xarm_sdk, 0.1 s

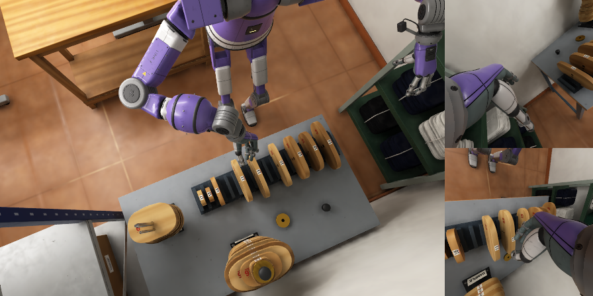R 469 -151 214, 75 -8 -65, -41 72 -56, 26, tips 15 27 124, 24 67 125, 6 68 125, -10 40 66. L 366 428 323, 0 0 -100, -100 0 0, 96, tips 15 12 123, 21 -106 124, 4 -106 125, -13 -107 122. Base. Camera 630 -283 1187, -23 6 -97, 28 96 0
right.set_servo_cartesian([468.8, -151.2, 213.7, -139.1, 30.6, -126.7])
right.set_gripper_position(230)
right.move_thumb(14.9, 26.5, 124.3)
right.move_index(23.6, 67.4, 125.1)
right.move_middle(6.2, 67.5, 124.9)
right.move_ring(-10.2, 40.4, 66.0)
left.set_servo_cartesian([365.7, 427.7, 322.5, 180.0, 0.0, -90.0])
left.set_gripper_position(850)
left.move_thumb(15.0, 12.0, 123.1)
left.move_index(21.1, -105.7, 124.2)
left.move_middle(4.0, -106.2, 125.3)
left.move_ring(-12.5, -106.9, 121.5)
base.move(0.0, 0.0, 0.0)

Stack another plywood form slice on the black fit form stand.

right.set_servo_cartesian([469.3, -100.1, 212.3, -148.5, 30.0, -136.9])
right.move_thumb(14.9, 27.0, 124.0)
right.move_index(23.7, 67.0, 125.1)
right.move_middle(6.1, 67.6, 124.8)
right.move_ring(-10.2, 40.4, 66.3)
left.set_servo_cartesian([365.5, 427.9, 322.8, 180.0, -0.1, -90.0])
